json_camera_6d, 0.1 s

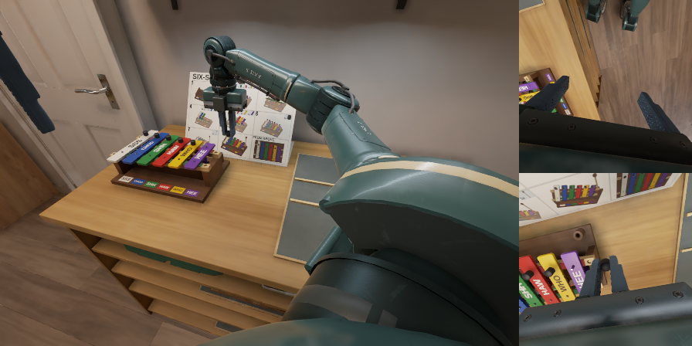R -93 -126 614, 0 79 61, 96 16 -21, 15. L -240 -22 149, 0 78 62, -67 46 -59, 110. Base. Head -48 38. Camera 444, 0 -78 -62
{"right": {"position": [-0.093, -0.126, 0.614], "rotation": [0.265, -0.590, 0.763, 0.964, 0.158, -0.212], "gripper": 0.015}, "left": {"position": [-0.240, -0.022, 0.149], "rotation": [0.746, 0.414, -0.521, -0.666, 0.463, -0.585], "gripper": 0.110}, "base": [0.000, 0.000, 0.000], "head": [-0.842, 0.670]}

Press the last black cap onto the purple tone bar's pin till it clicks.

{"right": {"position": [-0.143, -0.124, 0.618], "rotation": [0.264, -0.593, 0.761, 0.964, 0.161, -0.209], "gripper": 0.008}, "left": {"position": [-0.240, -0.023, 0.148], "rotation": [0.746, 0.413, -0.522, -0.666, 0.464, -0.585], "gripper": 0.110}, "base": [0.000, 0.000, 0.000], "head": [-0.840, 0.669]}
